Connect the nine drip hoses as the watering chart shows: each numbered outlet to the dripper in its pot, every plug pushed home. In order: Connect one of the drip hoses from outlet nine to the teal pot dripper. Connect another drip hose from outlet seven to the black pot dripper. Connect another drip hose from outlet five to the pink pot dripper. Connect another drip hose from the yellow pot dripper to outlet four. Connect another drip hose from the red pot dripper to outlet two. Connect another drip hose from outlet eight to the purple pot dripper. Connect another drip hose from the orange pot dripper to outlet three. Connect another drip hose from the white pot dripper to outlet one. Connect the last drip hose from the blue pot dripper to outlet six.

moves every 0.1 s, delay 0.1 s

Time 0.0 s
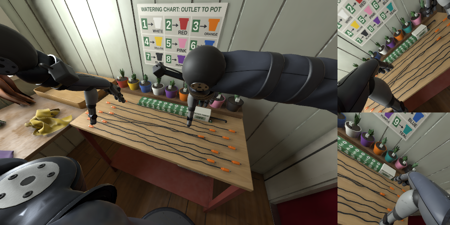C544 R522569321500600500543500590096t515488623i521606624m504606625r487607622l472604602e589525274 L450561315500600500457500410096t515512623i521394624m504394625r487393622l472396602e370541263 E526543

hold
E489502
E464507
E434514
E414518
E414518
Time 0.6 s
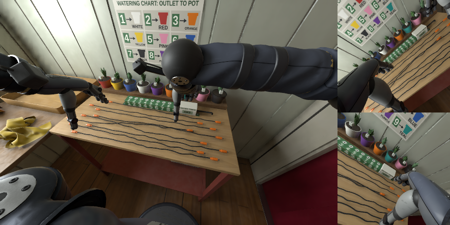C546 R505568323500600500527500596096t515488623i521606624m504606625r487607622l472604602e579524289 L435560305500600500474500404096t515512623i521394624m504394625r487393622l472396602e366540240 E516545

E435513
hold
hold
hold
hold
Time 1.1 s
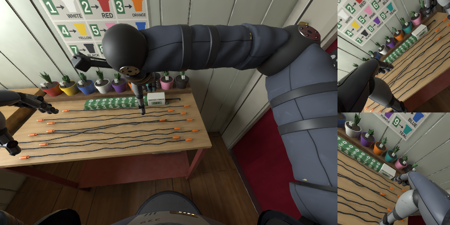C549 R478567322500600500500500600096t515488623i521606624m504606625r487607622l472604602e558523309 L416558285500600500501500400096t515512623i521394624m504394625r487393622l472396602e367539203 E500548

hold
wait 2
R500497500 L500497500
R500491500e500491500 L500491500e500491500
R500483500e500482500 L500483500e500482499
R500477499e500478500 L501477499e500478501
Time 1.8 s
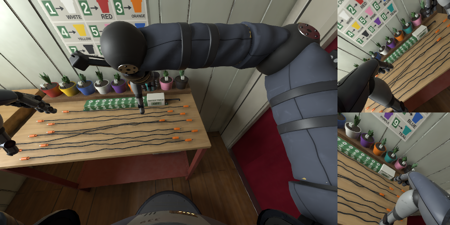C549 R478566322500600500499500600096t515488623i521606624m504606625r487607622l472604602e558524309 L416558285500600500501500400096t515512623i521394624m504394625r487393622l472396602e367540203 E500548

R501475499e500478499 L501475499e499479503
R501477500e500479499 L500477500e499480503
R500480501e500480500 L500480501e500481501
R500481501e500481500 L500481500e500481500
R500482500e500481500 L500482500e500481499
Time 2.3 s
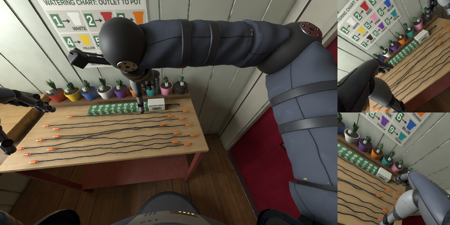C549 R478565322500600500499500600096t515488623i521606624m504606625r487607622l472604602e558523308 L416557285500600500501500400096t515512623i521394624m504394625r487393622l472396602e367540204 E500548

R500486499e500484501 L501487500e501481496
Re500491501 L501494500e501488496
hold
hold
hold
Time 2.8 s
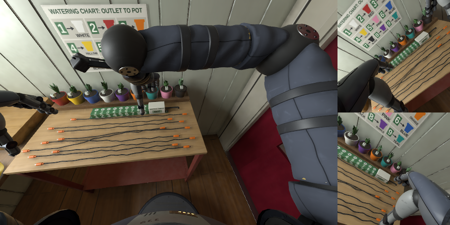C549 R478567322500600500499500600096t515488623i521606624m504606625r487607622l472604602e558523309 L416559285500600500501500400096t515512623i521394624m504394625r487393622l472396602e367539203 E500548

hold
R501499500
B500500504
B500500511
B500500519
B500500527
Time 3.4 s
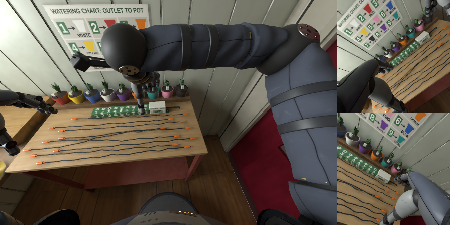C549 R478566322500600500499500600096t515488623i521606624m504606625r487607622l472604602e558523309 L416558285500600500501500400096t515512623i521394624m504394625r487393622l472396602e367539203 E500548

R499499499 L499500499 B500500534
B500500540
R499500500 B500500547
R499500500 L500499499 B500500553
B500500559
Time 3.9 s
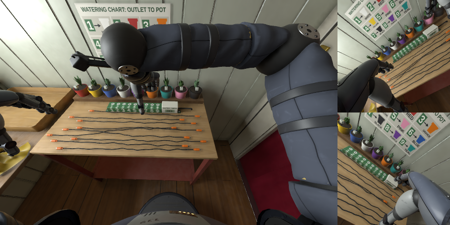C549 R478566322500600500499500600096t515488623i521606624m504606625r487607622l472604602e558523309 L416558285500600500501500400096t515512623i521394624m504394625r487393622l472396602e367539203 E500548

L499500499 B500500563
B500500568
B500500572
R500500499 B500500575
B500500578
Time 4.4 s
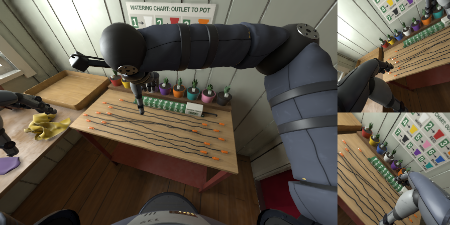C549 R477566322500600500499500600096t515488623i521606624m504606625r487607622l472604602e558523309 L415558285500600500501500400096t515512623i521394624m504394625r487393622l472396602e367539202 E500548

B500500580
B500500581
B500500581
B500500581
B500500580
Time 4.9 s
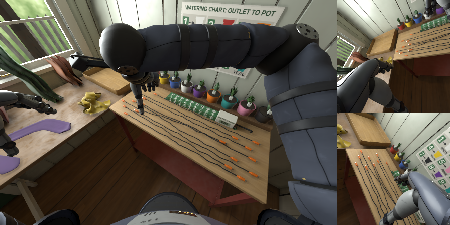C549 R477566321500600500499500600096t515488623i521606624m504606625r487607622l472604602e558523309 L415558285500600500501500400096t515512623i521394624m504394625r487393622l472396602e367539202 E500548

B500500579
B500500576
B500500573
B500500569
B500500564
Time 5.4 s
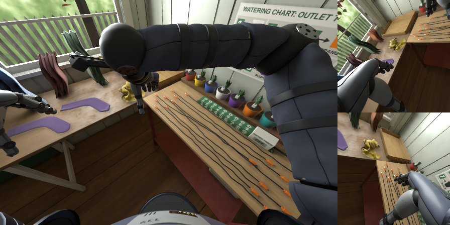C549 R477566321500600500499500600096t515488623i521606624m504606625r487607622l472604602e558523309 L415558285500600500501500400096t515512623i521394624m504394625r487393622l472396602e367539202 E500548

B500500559
B500500554
B500500548
B500500541
B500500534
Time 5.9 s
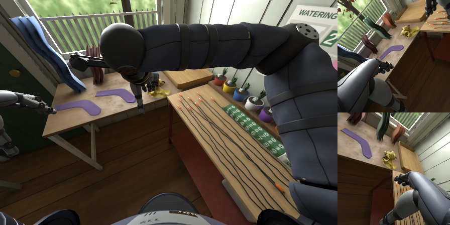C549 R477566321500600500499500600096t515488623i521606624m504606625r487607622l472604602e558523309 L415558285500600500501500400096t515512623i521394624m504394625r487393622l472396602e367539202 E500548

B500500527
R502500501 B500500519
L501500501 B500500512
L502500501
R501500500 B507500501
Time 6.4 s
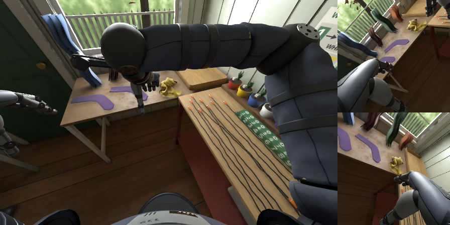C549 R478566322500600500499500600096t515488623i521606624m504606625r487607622l472604602e558523309 L416558285500600500501500400096t515512623i521394624m504394625r487393622l472396602e367539202 E500548

B518500499
B531500499
B542500499
B551500499
B557500499
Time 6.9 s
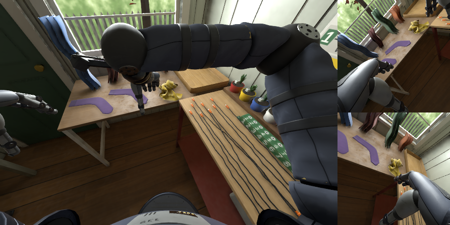C549 R478566322500600500499500600096t515488623i521606624m504606625r487607622l472604602e558523310 L416558285500600500501500400096t515512623i521394624m504394625r487393622l472396602e367539203 E500548

B561500500
B562500500
B560500500
B555500500
B548500500
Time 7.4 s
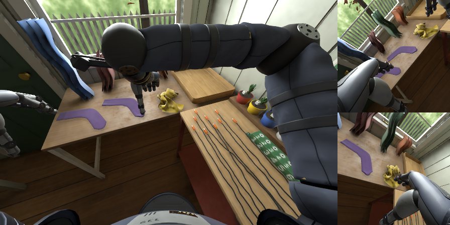C549 R478566322500600500499500600096t515488623i521606624m504606625r487607622l472604602e558523308 L416558285500600500501500400096t515512623i521394624m504394625r487393622l472396602e367539202 E500548

B539500500
B528500500
B516500500
B505500498
B500500493
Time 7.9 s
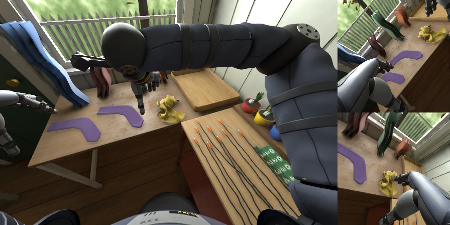C549 R478567321500600499499501600096t515488623i521606624m504606625r487607622l472604602e558523308 L416558285500600500501500400096t515512623i521394624m504394625r487393622l472396602e367539202 E500548

B499500485
B499500477
L501500503 B500500469
B500500462
R501500500 B500500455
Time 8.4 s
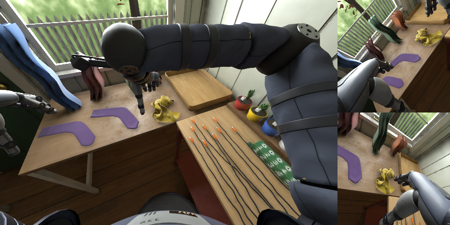C549 R478566322500600500499500600096t515488623i521606624m504606625r487607622l472604602e560523308 L416558285500600500501500400096t515512623i521394624m504394625r487393622l472396602e367539205 E500548

B500500449
B500500443
R501500501 L501500501 B500500437
R501500501 B500500432
B500500429
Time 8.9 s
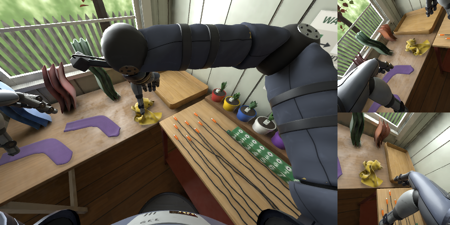C549 R478566322500600500499500600096t515488623i521606624m504606625r487607622l472604602e558523309 L416558285500600500501500400096t515512623i521394624m504394625r487393622l472396602e367539203 E500548

B500500426
R501499499 B500500423
L501500500 B500500420
R501500500 B500500419
B500500419
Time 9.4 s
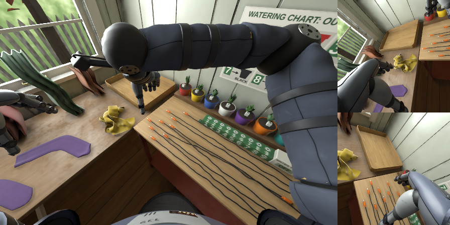C549 R478566322500600500499500600096t515488623i521606624m504606625r487607622l472604602e559523309 L416558285500600500501500400096t515512623i521394624m504394625r487393622l472396602e367539203 E500548

B500500420
B500500421
B500500423
B500500426
B500500430
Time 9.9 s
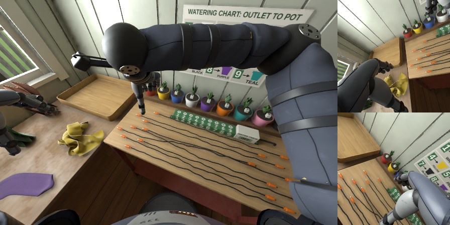C549 R478566322500600500499500600096t515488623i521606624m504606625r487607622l472604602e559523309 L416558285500600500501500400096t515512623i521394624m504394625r487393622l472396602e367539204 E500548

B500500434
B500500439
B500500445
B500500451
R499500499 B500500458
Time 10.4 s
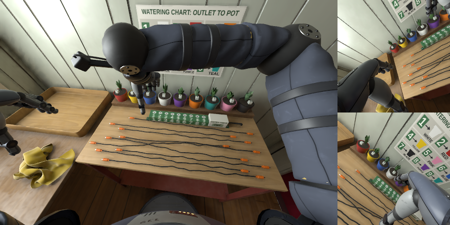C549 R478566322500600500499500600096t515488623i521606624m504606625r487607622l472604602e558523309 L416558285500600500501500400096t515512623i521394624m504394625r487393622l472396602e367539204 E500548

L499500499 B500500465
B500500473
B500500480
L500499499 B500500488
R499500500
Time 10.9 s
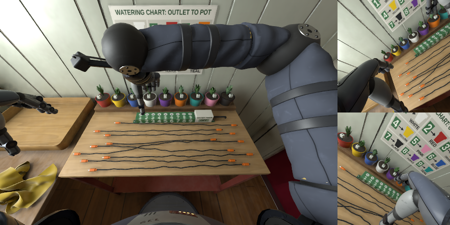C549 R478566322500600500499500600096t515488623i521606624m504606625r487607622l472604602e558523309 L416558285500600500501500400096t515512623i521394624m504394625r487393622l472396602e367539203 E500548

hold
L499500499
hold
hold
hold
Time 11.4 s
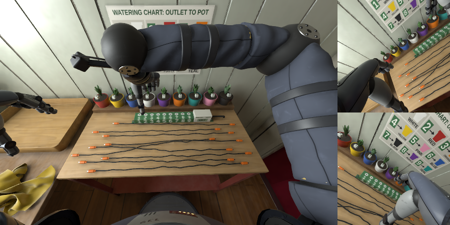C549 R478566322500600500499500600096t515488623i521606624m504606625r487607622l472604602e558523309 L416558285500600500501500400096t515512623i521394624m504394625r487393622l472396602e367539203 E500548

Lm500502500
Li498500500m500519499r500511501l500502501
Li496500500m500544485r500542494l502524507
Li495500500m501555462r502563467l506554496
Lm502540457r503550448l507560468
Li498500500m502517470l505537455
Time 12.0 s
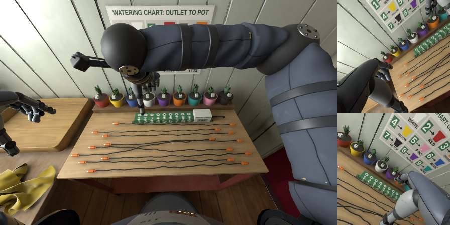C549 R478566322500600500499500600096t515488623i521606624m504606625r487607622l472604602e558523309 L416558285500600500501500400080t515512623i517394624m504440608r488439613l474424609e367539203 E500548

Ll501510465
Lm500501494l500500486
Lm500500495r500499495l500499494
Rm500498500
Ri498500500m500481499r500489501l500498501 Lr500500498
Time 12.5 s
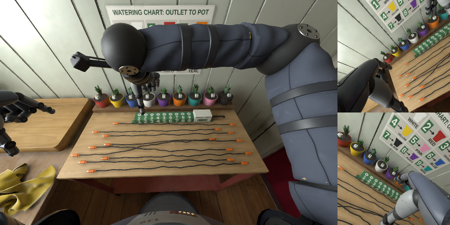C549 R478566322500600500499500600096t515488623i521606624m504606625r487607622l472604602e558523309 L416558285500600500501500400072t515512623i515394624m506457576r490461569l478461562e367539203 E500548

Ri496500500m500456485r500458494l502476507 Lr500500499
Ri495500500m502445462r502437467l506446496
Rm502460457r503450448l507440468
Ri498500500m502483470l505463455
Rl501490465
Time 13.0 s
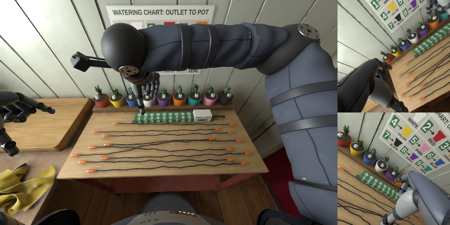C549 R478566322500600500499500600073t515488623i516605624m505547590r489542590l477549597e558523309 L416558285500600500501500400072t515512623i515394624m506457574r490460566l479461560e367539203 E500548

Rm500499494l500500486
Rm500500495r500501495l500501494
L500500501
L498501506
L495503514501499499500e496504513
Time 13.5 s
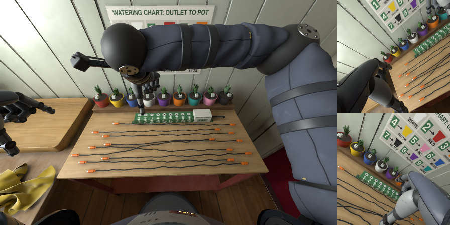C549 R478566322500600500499500600072t515488623i515606624m506543575r490540567l479539560e558523309 L416558285500600500501500400072t515512623i515394624m506457574r490460566l479461560e367539203 E500548

L491506524501498498500e493508521
L488510533501497498500e491510527
L487516541500496498500e490513535
L487524547500495499500e492515542
L489533552500495501500e494517545
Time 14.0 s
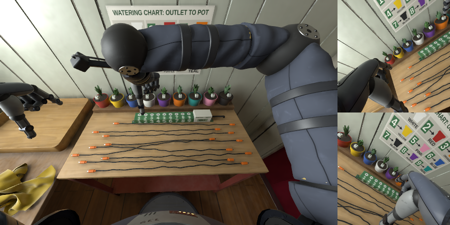C549 R478566322500600500499500600072t515488623i515606624m506543574r490540566l479539560e558523309 L410563300504600501506501400072t515512623i515394624m506457574r490460566l479461560e363543216 E500548

L491541555499495503500
L495550556498496505500
Re499500500 L500557554498497508500e505523553
L505561549498498510500e510520552
L509560543500500512500e513521547
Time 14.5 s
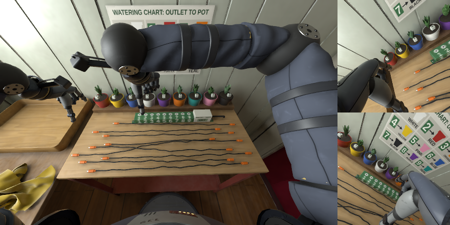C549 R478566322500600500499500600072t515488623i515606624m506543574r490540566l479539560e558523309 L406584327499600497513497401072t515512623i515394624m506457574r490460566l479461560e362555244 E500548

L513559536500502514500e517524545
L516554530501503514500e519521541
L517548524502504513500e519517535
L516539519502505512500e517514528
L514530514502505510500e515512522
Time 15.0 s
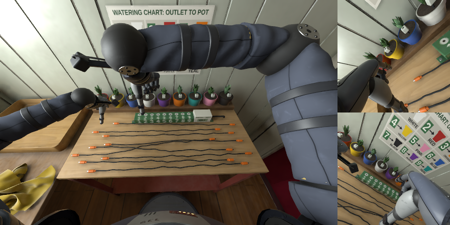C549 R478566322500600500499500600072t515488623i515606624m506543574r490540566l479539560e558523309 L412618349474596496510499401072t515512623i515394624m506457574r490460566l479461560e371566267 E500548

L511521508502504507500e511510514
L506511504502502504500e506506507
L502504502501501502500e502501503
hold
hold
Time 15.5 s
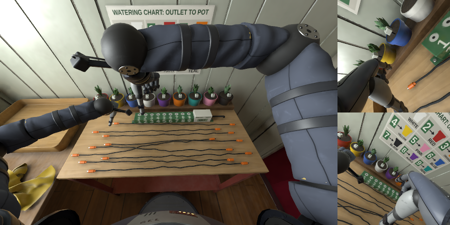C549 R478566322500600500499500600072t515488623i515606624m506543574r490540566l479539560e558523309 L416628353462593500504502400072t515512623i515394624m506457574r490460566l479461560e376570275 E500548

hold
hold
hold
L501499500
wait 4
R499501499499500501500
R498504497497500503500
R497506495494500505500e504503501
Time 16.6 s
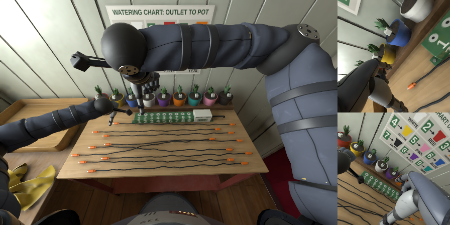C549 R478567322500600499499501600072t515488623i515606624m506543574r490540566l479539560e558523309 L416628354462593500504502400072t515512623i515394624m506457574r490460566l479461560e376570275 E500548

R495508493491499506500e506503501
R493510491489499508500e507505501
R491512488487501511500e509507502
R489511486484501513500e511509502
R488509483481502515500e513511502
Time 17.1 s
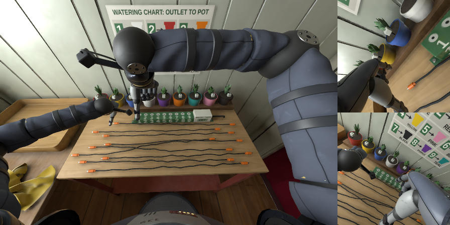C549 R473572316486597481498518598072t515488623i515606624m506543574r490540566l479539560e562526310 L416628353462593500504502400072t515512623i515394624m506457574r490460566l479461560e376570275 E500548

R487507481479503517500e514513502
R485502480477505519500e516514502
R484498481474507521500e517514501
R484492483472509522500e518517501
R484485486469511523500e520518500
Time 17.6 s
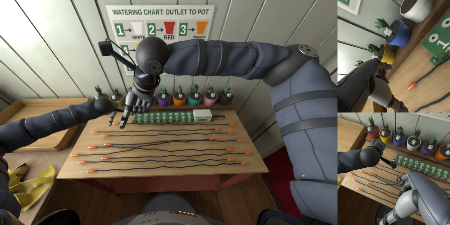C549 R464573304454571447492556583072t515488623i515606624m506543574r490540566l479539560e569532311 L416628354462593500504502400072t515512623i515394624m506457574r490460566l479461560e376570275 E500548

R485479492467514525500e521519499
R488473502466517525500e522521498
R492469512464519525500e521522497
R496468523462522526500e523521495
R503469535461525526500e524520493
